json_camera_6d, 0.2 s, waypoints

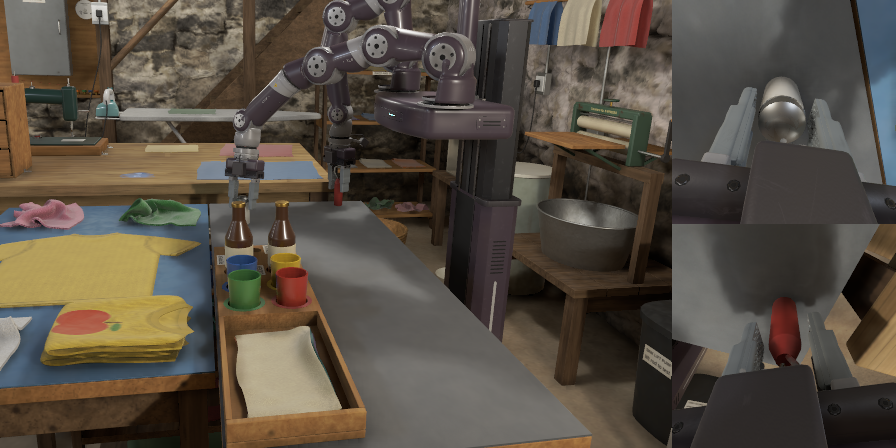R 8 -116 1923, -3 96 28, -67 -22 70, 42. L -255 -54 1701, -8 99 11, -95 -11 30, 48. Base. Camera 486, 3 -96 -28
{"right": {"position": [0.008, -0.116, 1.923], "rotation": [-0.739, 0.170, -0.652, -0.673, -0.224, 0.705], "gripper": 0.042}, "left": {"position": [-0.255, -0.054, 1.701], "rotation": [-0.308, 0.079, -0.948, -0.948, -0.113, 0.298], "gripper": 0.048}, "base": [0.000, 0.000, 0.000]}

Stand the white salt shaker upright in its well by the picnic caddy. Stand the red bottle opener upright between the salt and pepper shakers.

{"right": {"position": [0.008, -0.116, 1.922], "rotation": [-0.739, 0.170, -0.652, -0.673, -0.224, 0.705], "gripper": 0.038}, "left": {"position": [-0.255, -0.055, 1.701], "rotation": [-0.308, 0.078, -0.948, -0.948, -0.112, 0.299], "gripper": 0.044}, "base": [0.000, 0.000, 0.000]}
